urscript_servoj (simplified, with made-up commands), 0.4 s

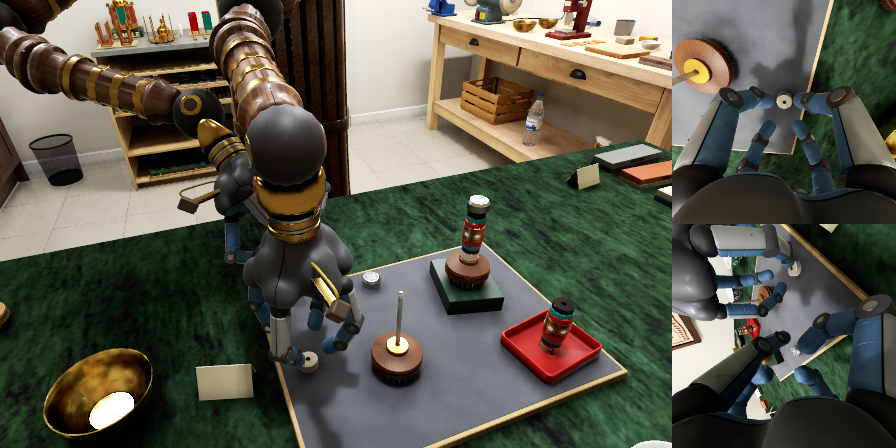R joints 33 71 -111 105 22 -36 -81, 721 106 123, 53 59 -62, -81 11 -58, 15, tips 0 0 178, 35 0 132, 0 34 132, -34 0 132. L joints -36 71 88 55 -73 -81 143, 851 125 73, 0 0 -100, 96 -29 0, 46, tips 0 33 179, 32 0 179, 0 -33 179, -32 0 179. Torso joints 420. Base. Camera 1256 190 527, -83 -4 -55, -2 100 -3
right: servoj([0.5824, 1.2379, -1.9394, 1.8345, 0.3900, -0.6286, -1.4165])
right: rq_move(236)
right: set_thumb([0.000, 0.000, 0.178])
right: set_index([0.035, 0.000, 0.132])
right: set_middle([0.000, 0.034, 0.132])
right: set_ring([-0.034, 0.000, 0.132])
left: servoj([-0.6273, 1.2431, 1.5287, 0.9553, -1.2765, -1.4085, 2.5008])
left: rq_move(195)
left: set_thumb([0.000, 0.033, 0.179])
left: set_index([0.032, 0.000, 0.179])
left: set_middle([0.000, -0.033, 0.179])
left: set_ring([-0.032, 0.000, 0.179])
set_torso([0.420])
set_base([0.000, 0.000, 0.0000])

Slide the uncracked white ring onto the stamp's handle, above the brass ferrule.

left: servoj([-0.6210, 1.2361, 1.5282, 0.9425, -1.2725, -1.4013, 2.5057])
left: rq_move(199)
left: set_thumb([0.000, 0.030, 0.179])
left: set_index([0.030, 0.000, 0.179])
left: set_middle([0.000, -0.030, 0.179])
left: set_ring([-0.030, 0.000, 0.179])
set_base([0.000, 0.000, -0.0003])
